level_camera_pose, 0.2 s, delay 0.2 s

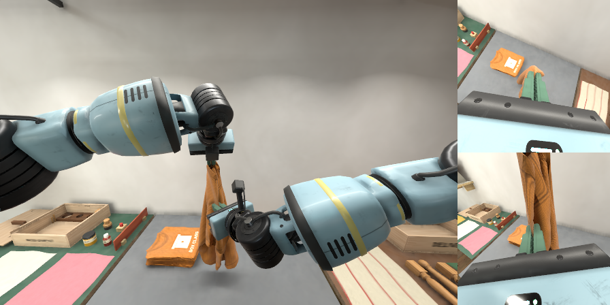R -36 276 414, -45 26 86, 86 -12 49, 3. L -54 139 453, -10 72 68, 99 -1 15, 3. Base. Head 3 14. Camera 674, 0 24 97, 100 0 0
R491569353455526586586488549003 L486535363490572568599499515003 B500500500 E500500

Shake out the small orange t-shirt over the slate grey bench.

R494567353447528580579481559000 L484535364509571570599499488005 E500501
